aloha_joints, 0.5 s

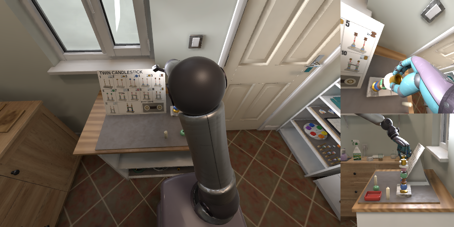R joints -34 27 -29 94 -15 33 48, 611 67 227, -1 1 -100, 90 -43 -2, 21, tips 17 28 124, 24 63 125, 5 66 125, -10 40 59, -21 40 54. Torso joints 704. Base. Head -4 52. Camera 18 150 753, 62 -5 -78, -7 -100 0
[-0.595, 0.478, -0.498, 1.641, -0.264, 0.571, 0.842, 0.22, 0.017, 0.028, 0.124, 0.024, 0.063, 0.125, 0.005, 0.066, 0.125, -0.010, 0.040, 0.059, -0.021, 0.040, 0.054, 0.704, 0.000, 0.000, 0.000, -0.071, 0.901]

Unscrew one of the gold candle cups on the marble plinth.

[0.188, 0.434, 0.279, 1.666, 0.153, 0.446, -0.420, 0.07, 0.014, 0.048, 0.117, 0.022, 0.054, 0.122, 0.005, 0.056, 0.121, -0.010, 0.041, 0.057, -0.022, 0.042, 0.051, 0.704, 0.000, 0.000, 0.000, -0.071, 0.900]
